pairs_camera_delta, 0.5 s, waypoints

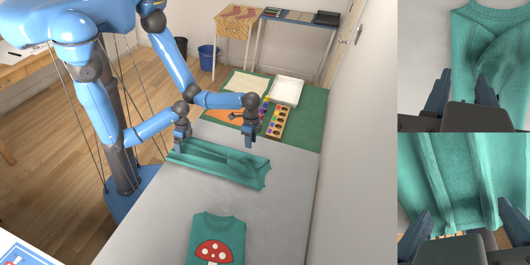R -78 59 1284, 0 73 68, -40 62 -67, 94. L 238 46 1193, 11 78 62, -56 57 -61, 36. Base. Camera 958, 1 -73 -68

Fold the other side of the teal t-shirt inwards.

R: position x=-1 y=+19 z=+14 | L: position x=+0 y=+0 z=+0 | base forward=+0 left=+0 turn_left=+0.0
